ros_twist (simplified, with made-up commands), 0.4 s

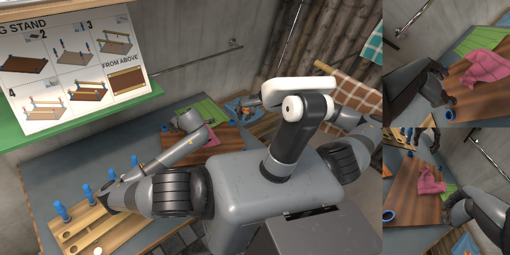R 558 -205 935, 1 0 -100, 53 85 1, 10, tips 17 33 124, 25 60 125, 6 60 125, -14 60 121. L 497 104 934, 0 -1 -100, -98 -19 0, 59, tips 17 -9 124, 27 -84 125, 6 -85 125, -16 -85 121. Base. Camera -217 283 1730, 67 -20 -71, -23 -97 7

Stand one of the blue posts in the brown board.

right_twist: {linear: {x: 0.000, y: 0.000, z: 0.000}, angular: {x: 0.00, y: 0.00, z: 0.00}}
right_gripper: {position: 0.011}
right_thumb: {thumb_x: 0.000, thumb_y: 0.000, thumb_z: 0.000}
right_index: {index_x: 0.000, index_y: 0.000, index_z: 0.000}
right_middle: {middle_x: 0.000, middle_y: 0.000, middle_z: 0.000}
right_ring: {ring_x: 0.000, ring_y: 0.000, ring_z: 0.000}
left_twist: {linear: {x: -0.098, y: 0.124, z: 0.065}, angular: {x: 0.00, y: -0.01, z: 0.19}}
left_gripper: {position: 0.059}
left_thumb: {thumb_x: 0.000, thumb_y: 0.000, thumb_z: 0.000}
left_index: {index_x: 0.000, index_y: 0.000, index_z: 0.000}
left_middle: {middle_x: 0.000, middle_y: 0.000, middle_z: 0.000}
left_ring: {ring_x: 0.000, ring_y: 0.000, ring_z: 0.000}
cmd_vel: {linear: {x: 0.000, y: 0.000}, angular: {z: 0.000}}
